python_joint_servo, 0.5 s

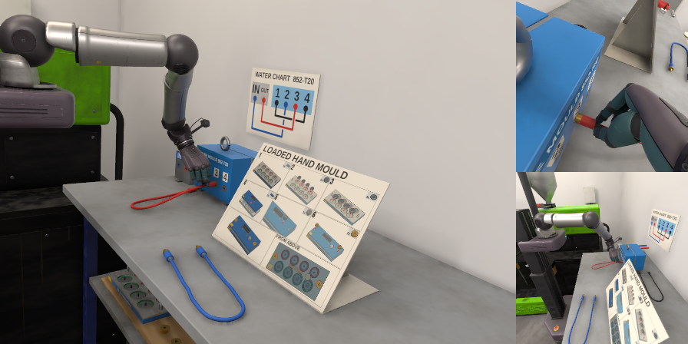R joints 17 88 52 84 68 -79 -5, 602 43 69, 35 6 -94, -3 -100 -7, 0, tips 12 36 125, 16 55 126, 6 44 68, -10 41 61, -22 40 55. Torso joints 903. Base. Camera -128 -1103 464, 62 74 -24, 78 -62 11
arm.servo_j([0.299, 1.534, 0.901, 1.465, 1.188, -1.383, -0.080])
arm.gripper.move(0.000)
arm.move_thumb(0.012, 0.036, 0.125)
arm.move_index(0.016, 0.055, 0.126)
arm.move_middle(0.006, 0.044, 0.068)
arm.move_ring(-0.010, 0.041, 0.061)
arm.move_little(-0.022, 0.040, 0.055)
torso.move(0.903)
base.move(0.000, 0.000, 0.000)

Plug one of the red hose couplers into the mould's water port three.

arm.servo_j([0.297, 1.535, 0.901, 1.461, 1.187, -1.380, -0.083])
arm.move_thumb(0.016, 0.054, 0.118)
arm.move_index(0.020, 0.034, 0.118)
